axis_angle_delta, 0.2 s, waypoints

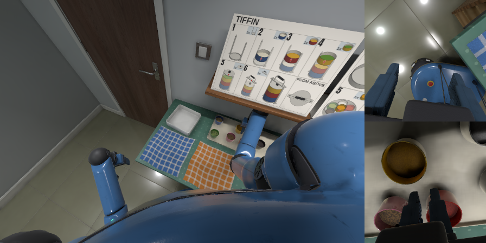R 397 -543 76, 0 1 -100, -65 -76 0, 15. L 398 255 105, 15 0 -99, 0 -100 0, 70. Base. Camera 98 -20 852, 53 -16 -83, -28 -96 0

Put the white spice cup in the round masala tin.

right position: 0.1 -5.0 -0.1; rotation: -0.94 -0.09 0.34 0.4
base: 0.0 0.0 0.0
